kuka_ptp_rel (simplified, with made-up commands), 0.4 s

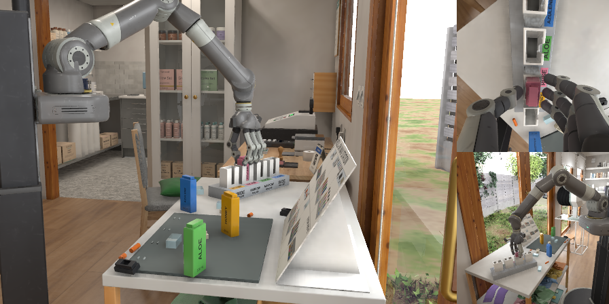R joints -22 54 -27 91 16 48 38, 660 15 131, 1 -6 -100, 38 -92 5, 37, tips 0 -31 176, 30 29 178, 0 29 178, -30 29 178. Torso joints 892. Base. Camera -69 -1455 438, 41 90 -17, 91 -41 1

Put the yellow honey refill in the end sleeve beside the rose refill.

PTP_REL {A1 3.21, A2 -7.59, A3 -0.02, A4 6.60, A5 -3.01, A6 -0.39, A7 -7.93}
GRIP(41.1)
SET_thumb({thumb_x 0.0, thumb_y -1.9, thumb_z 0.1})
SET_index({index_x 0.0, index_y 2.4, index_z 0.1})
SET_middle({middle_x 0.0, middle_y 1.9, middle_z 0.1})
SET_ring({ring_x 0.0, ring_y 1.9, ring_z 0.1})
